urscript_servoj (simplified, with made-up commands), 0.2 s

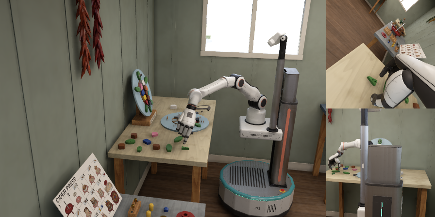R joints -49 47 52 5 54 -69, 553 662 69, 23 -2 -97, 0 100 -2, 41, tips 21 23 177, 22 110 178, 9 62 105, -14 57 94, -30 55 85. Torso joints 377. Base. Camera 314 2678 1032, 18 -92 -35, -98 -19 1
servoj([-0.8623, 0.8224, 0.9094, 0.0942, 0.9494, -1.2068])
rq_move(177)
set_thumb([0.021, 0.023, 0.177])
set_index([0.022, 0.110, 0.178])
set_middle([0.009, 0.062, 0.105])
set_ring([-0.014, 0.057, 0.094])
set_little([-0.030, 0.055, 0.085])
set_torso([0.377])
set_base([0.000, 0.000, 0.0000])

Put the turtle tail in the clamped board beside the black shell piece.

servoj([-0.8699, 0.8453, 0.9068, 0.1195, 0.9056, -1.2055])
set_ring([-0.014, 0.057, 0.093])
set_base([0.000, 0.000, 0.0001])
